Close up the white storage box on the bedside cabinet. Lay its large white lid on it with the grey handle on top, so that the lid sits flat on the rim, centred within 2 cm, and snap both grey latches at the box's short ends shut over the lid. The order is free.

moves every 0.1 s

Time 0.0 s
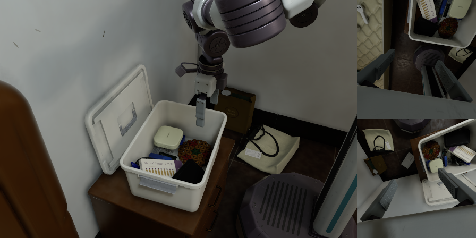C541 R543646531500600500458500409104e615611523 L527651430500600500542500591104e536553378

R501499500 L501499500
hold
hold
Re498502500 L502499501e499502501
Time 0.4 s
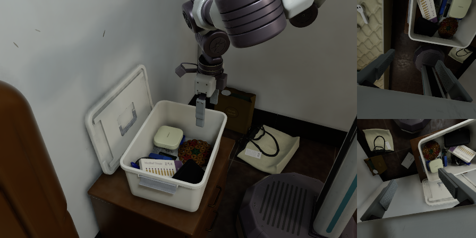C541 R543646530500600500458500409104e615610523 L526651430500600500542500591104e536553378

hold
R502499501
hold
hold
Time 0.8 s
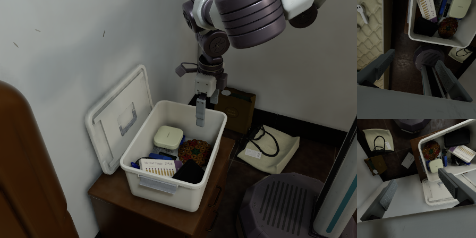C541 R543646530500600500458500409104e615611523 L527651430500600500542500591104e536554378

R501499503502497503496 L496496506499503504500
R501499506504493506489 L489493512497506507500
R501498509506490508500 L483490519496509510500
R501497510507488510490 L481488523495510512500e482492530
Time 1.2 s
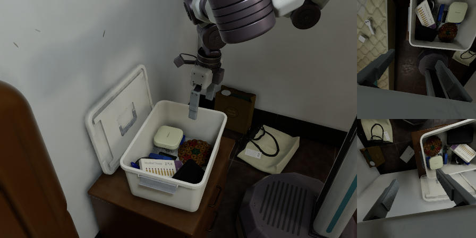C541 R543646533491599506467503406092e618613524 L521649436490599497550508586104e533554383

R501496510508487511500 L479486525495511514500e480485536
R501496510508486511490 L477485525495512514500e480479539
R500496510509486512500 L477485526495512514500e482479542
R500496510509486512491 L476485526495512515497e485482542
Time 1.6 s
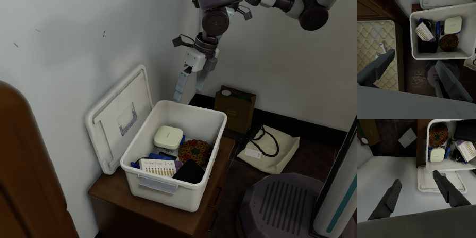C541 R543644537473595515486511402077e627616528 L511643446469595494560525576104e525546398

R500496509509486512500 L477484527494512515500e487484544
R500495510508486512491 L477484527494512514496e491488542
R500495509508486512500 L477484527495512514500e495492537
R500494509508486512490 L477484527495512515500
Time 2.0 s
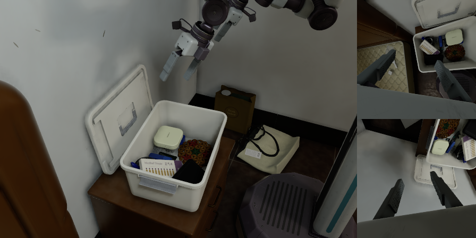C541 R542642541455587519503522403063e638618534 L501637457450586494566543562099e522541415

R500494508509486512500 L477484526495512515500
R501494508509486512490 L477483527495513514500
R501495508508486511500 L478484527494512514500
R500494507508486511490 L478483528494512515497
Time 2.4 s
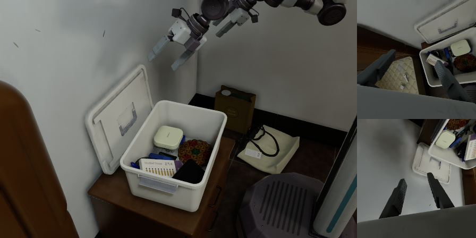C541 R542640544438576518517536408049e649617543 L491631469432574498565561546099e521540426

R500494506509486512500 L479483528495512515500e502497526
R501494507509486512490 L479483528495512515500
R502494506508485512500 L479483529495513515500
R502494505508485512490 L479483528495513514500
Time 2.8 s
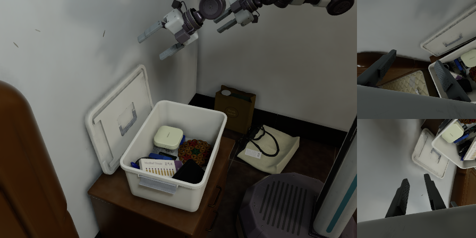C541 R542638547423563512528550418034e660612554 L482624481419558506557576530096e522539436

R501493505509486512500 L479482527495512514500e501497509
R501494504509486512490 L479482528495512514500e501497506
R501493504509486512500 L480483528495513514500e500492505
R502493505508486512490 L480482528495513514497e502485512
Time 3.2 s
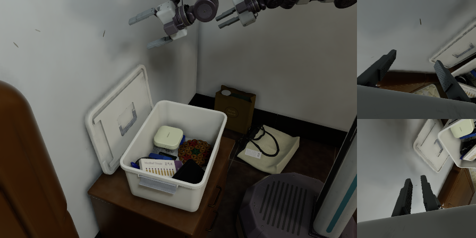C541 R542635549412548503533565432020e668608561 L473617493411542517544588515096e522538439

R502493505508486512500 L481482528496513514500e503482519
R503494504508486512492e508487517 L482482529496512514500e505483525
R503494503508487511500 L484484527496512513500e506489520
R503494503507488510500 L485485525496511511500e500500503
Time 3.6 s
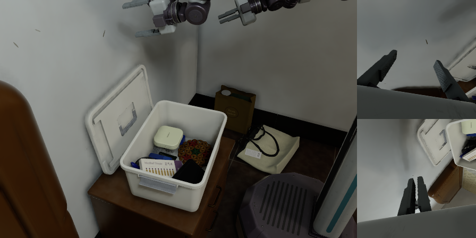C541 R543633551407535492534577445008e673603568 L466611503408527529530595504093e524532447

R503495502507489509492e500496508 L486488521496510510500e497517486
R502494501507490509500e499492510 L486488518497509510500e497524483
R502495500505491507500e498491509 L488488514498508509500e499521491
R502496501504493505500e497494507 L492490512498507507500e501515498
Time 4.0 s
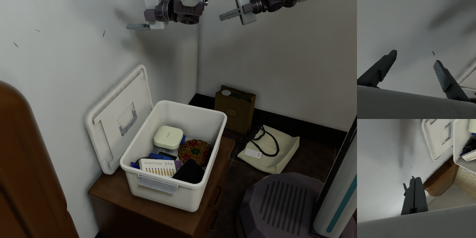C541 R544632552405525479531585458000e674600572 L460606512409516539515599496093e523539442

R502498501502496504500e497498504 L497494508499505505500e501509500
L500497503
hold
hold
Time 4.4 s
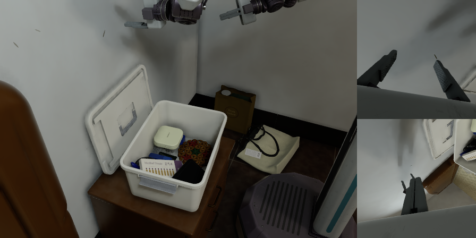C541 R544631553405522478530587460000e674599573 L459605514410513542512599494093e523541442

L500499498500500500500
hold
hold
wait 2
R501498499 L502498498
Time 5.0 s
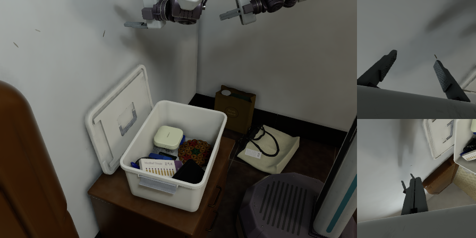C541 R544631553405522478530587460000e674599573 L459605514410513542512599494093e523541442

R501498498 L502498497
L502498497
R501499498
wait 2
R501500499 L501500499
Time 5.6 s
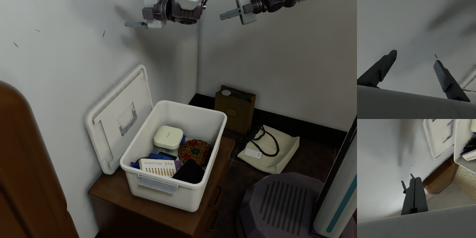C541 R544631552405522478530587460000e674599573 L459605514410513542512599494093e523540442

R501502499 L501502499
R501505499e498507500 L501505499e500509499
R501509499e498512500 L501509498e500513499
R500512499e498515501 L501513498e500516499
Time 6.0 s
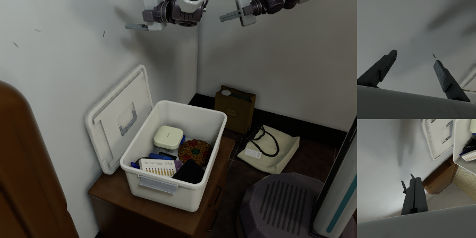C541 R544634552405522478530587460000e674601573 L459608514410513542512599494093e523543441

R500515499501500500500e497517501 L500514499e500518500
R501519499e498520500 L501519499e500522500
R501522499e498522499 L501522499e500525500
R501524499e497523498 L501524498e501527501
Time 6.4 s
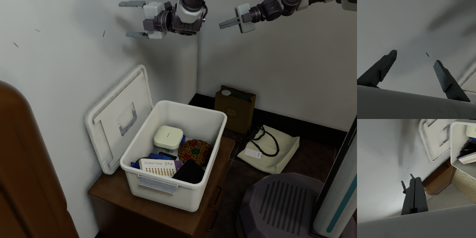C541 R544642552405523478530587461000e674609573 L459616514410513542512599494093e523551441

R500524498e497523498 L501524498e501526502
R500523498e497523499 L501523499e501525501
R501521499e498522500 L501521499e500524500
R501520499e498522501 L501520499e500523500
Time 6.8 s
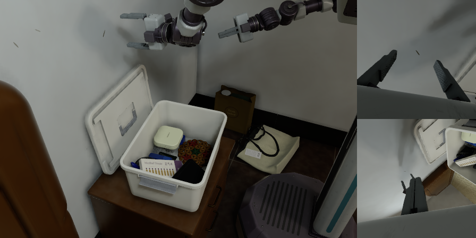C541 R544652552405523478530587460000e673618572 L459626514410513542512599494093e524561442

R501521499e498523500 L501521498e500524500
R501522499e497523500 L501522499e500525500
R501521499e498522500 L501521499e500524500
R500520499e498522500 L501520499e500523500
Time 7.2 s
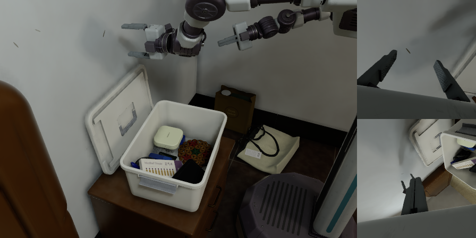C541 R544661552405523478530587461000e674627572 L459635514410513542512599494093e524570442

R500520499e498522500 L501520499e500523500
R501521499e498522500 L501521498e500524500
R501521499e498522500 L501520498e500524500
R501520499e498522500 L501520499e500523500
